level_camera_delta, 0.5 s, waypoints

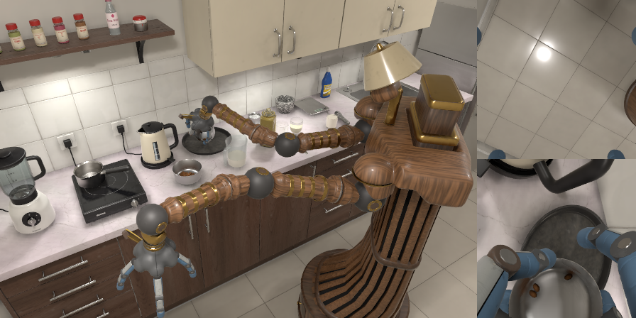R -252 993 1660, -37 80 48, 59 -20 78, 73, tips 0 -14 179, 44 0 186, 5 79 186, -79 -7 185. L -272 948 693, -12 99 7, -25 -10 96, 195, tips 0 110 179, 110 0 179, 0 -110 179, -110 0 179. Camera 1174, -1 58 81, 100 2 0

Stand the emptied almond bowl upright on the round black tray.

R508527609475546538485i500500500m491487500r513510500 L500500500
